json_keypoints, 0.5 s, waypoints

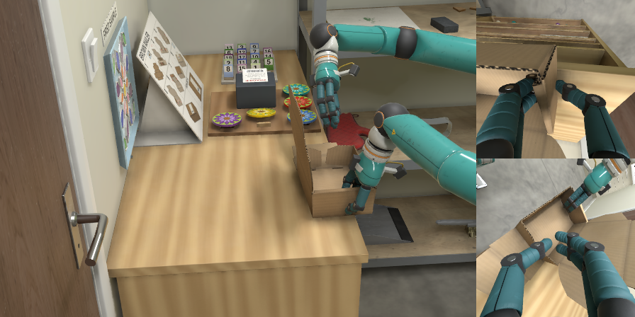R 591 -134 132, 0 75 -66, 43 60 67, 4, tips 0 -14 146, 12 7 147, -12 8 147. L 584 91 25, 31 -11 -94, 1 99 -11, 4, tips 0 7 144, 12 -15 145, -12 -14 145. Base. Camera 820 1253 801, 0 -88 -48, -100 2 -4
{"right": {"points": [591.4, -224.0, 211.4, 585.9, -141.4, 123.7, 596.4, -126.9, 140.1], "thumb": [0.0, -13.9, 145.6], "index": [11.5, 7.3, 146.7], "middle": [-11.5, 7.7, 146.9]}, "left": {"points": [546.9, 104.7, 138.6, 584.0, 102.9, 23.9, 583.7, 79.3, 26.6], "thumb": [0.0, 6.7, 144.1], "index": [11.5, -14.6, 145.5], "middle": [-11.5, -13.7, 144.8]}, "base": [0.0, 0.0, 0.000]}

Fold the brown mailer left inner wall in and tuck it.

{"right": {"points": [588.1, -197.1, 217.8, 573.5, -116.3, 128.3, 597.0, -96.4, 150.4], "thumb": [0.0, -21.0, 145.7], "index": [11.5, 20.3, 146.7], "middle": [-11.5, 20.2, 146.9]}, "left": {"points": [547.0, 104.5, 138.7, 584.0, 101.0, 24.1, 583.7, 81.2, 26.4], "thumb": [0.0, -14.3, 131.2], "index": [11.5, -3.2, 141.6], "middle": [-11.5, -1.3, 140.3]}, "base": [0.1, 0.0, 0.000]}
